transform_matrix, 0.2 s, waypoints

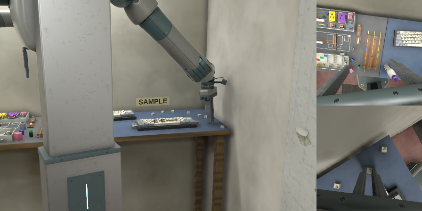R 281 -790 820, -9 -7 -99, -57 82 0, 16. L 568 -18 1073, 0 0 -100, 0 -100 0, 128. Base. Camera -1197 267 1334, 87 -44 -24, -45 -89 0
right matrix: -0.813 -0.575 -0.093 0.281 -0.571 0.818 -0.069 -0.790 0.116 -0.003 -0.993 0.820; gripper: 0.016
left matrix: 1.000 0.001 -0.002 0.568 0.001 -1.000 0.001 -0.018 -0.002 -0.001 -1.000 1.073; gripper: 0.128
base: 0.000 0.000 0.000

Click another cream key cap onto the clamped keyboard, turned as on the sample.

right matrix: -0.813 -0.575 -0.094 0.281 -0.571 0.818 -0.068 -0.791 0.116 -0.001 -0.993 0.833; gripper: 0.010
